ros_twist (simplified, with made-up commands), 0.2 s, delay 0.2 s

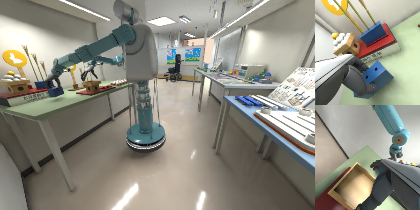R 502 29 870, -1 2 -100, 34 94 1, 96, tips 16 -25 115, 22 121 114, 4 122 116. L 698 229 825, 0 0 -100, -99 -14 0, 34, tips 15 -21 124, 21 -70 125, 5 -71 125. Base. Camera -155 1148 1036, 1 -93 -37, -100 -1 -1

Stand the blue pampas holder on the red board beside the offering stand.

right_twist: {linear: {x: 0.044, y: -0.203, z: -0.011}, angular: {x: 0.00, y: -0.01, z: 0.10}}
right_gripper: {position: 0.096}
right_thumb: {thumb_x: 0.000, thumb_y: 0.000, thumb_z: 0.000}
right_index: {index_x: 0.000, index_y: 0.000, index_z: 0.000}
right_middle: {middle_x: 0.000, middle_y: 0.000, middle_z: 0.000}
left_twist: {linear: {x: -0.085, y: -0.193, z: 0.115}, angular: {x: 0.00, y: 0.01, z: -0.22}}
left_gripper: {position: 0.020}
left_thumb: {thumb_x: 0.000, thumb_y: 0.000, thumb_z: 0.000}
left_index: {index_x: 0.000, index_y: 0.000, index_z: 0.000}
left_middle: {middle_x: 0.000, middle_y: 0.000, middle_z: 0.000}
cmd_vel: {linear: {x: 0.000, y: 0.000}, angular: {z: 0.00}}
